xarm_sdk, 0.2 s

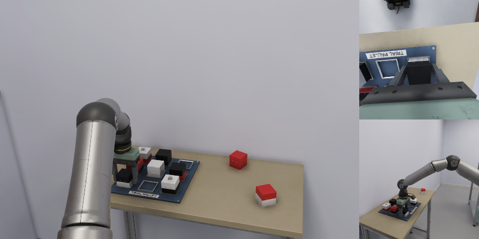R 661 213 33, 0 0 -100, 1 100 0, 67. Base. Camera -368 -335 775, 87 28 -41, 29 -96 -4
arm.set_servo_cartesian([661.4, 212.8, 32.9, -179.9, 0.1, 179.5])
arm.set_gripper_position(516)
base.move(0.0, 0.0, 0.0)

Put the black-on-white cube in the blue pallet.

arm.set_servo_cartesian([661.3, 212.8, 32.8, -180.0, 0.0, 179.5])
arm.set_gripper_position(539)
base.move(-0.1, 0.0, 0.0)
